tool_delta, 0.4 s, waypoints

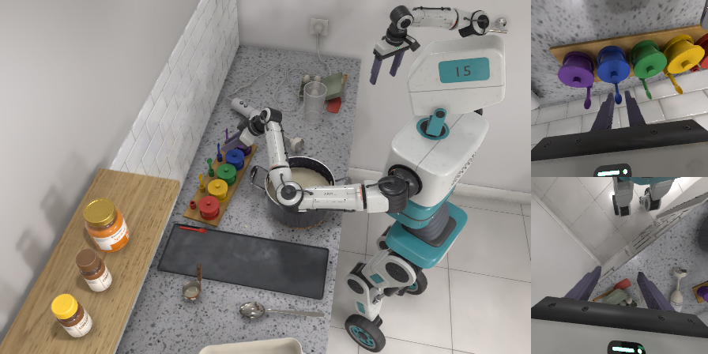R 437 1127 1413, -4 100 6, -86 0 -50, 85. L -157 1296 1217, -65 74 18, -31 -4 -95, 25. Base. Camera 2320, -1 77 63, 100 1 0

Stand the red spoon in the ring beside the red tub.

R500500499 L500551484503501550500 B500500500
